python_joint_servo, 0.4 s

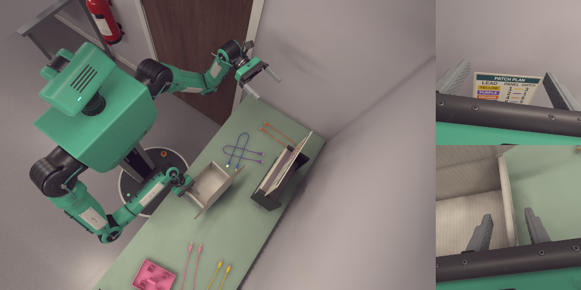R joints 21 15 -81 106 -22 -93 -93, 413 16 76, 70 -9 -71, -13 -99 0, 48. L joints 9 38 46 139 -113 75 5, 462 452 613, 98 -19 -7, -19 -98 4, 110. Torso joints 839. Base. Camera 596 -108 1396, -18 31 -93, 81 58 4
right.servo_j([0.359, 0.260, -1.419, 1.855, -0.393, -1.622, -1.622])
right.gripper.move(0.048)
left.servo_j([0.158, 0.671, 0.808, 2.430, -1.976, 1.315, 0.082])
left.gripper.move(0.110)
torso.move(0.839)
base.move(0.000, 0.000, 0.000)

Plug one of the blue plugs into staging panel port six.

right.servo_j([0.359, 0.259, -1.418, 1.853, -0.391, -1.623, -1.623])
right.gripper.move(0.042)
